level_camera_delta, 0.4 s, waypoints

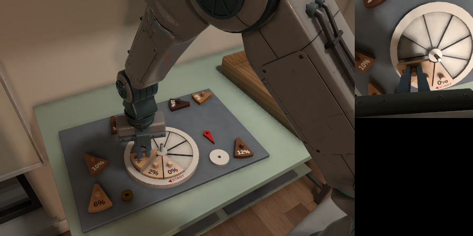R -74 569 471, 0 100 0, 98 0 20, 12. Base. Camera 639, 2 69 73, 100 -3 0

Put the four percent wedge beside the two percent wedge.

R500505500500500500488 B500500501
